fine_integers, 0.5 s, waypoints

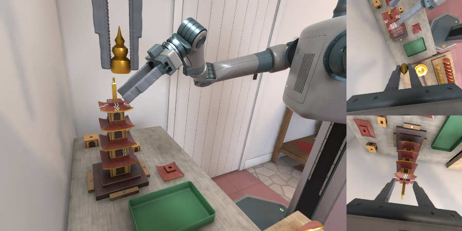R 644 299 273, 57 50 -65, -66 75 0, 62. L 542 487 377, 0 1 -100, -88 -47 0, 26. Base. Camera 403 718 396, 22 -91 -35, -96 -26 6
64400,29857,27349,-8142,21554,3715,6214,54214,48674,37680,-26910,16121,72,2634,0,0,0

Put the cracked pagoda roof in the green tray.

66432,31727,26825,-8125,21477,3741,6214,54208,48629,37699,-26917,16124,69,43,2,-9,2
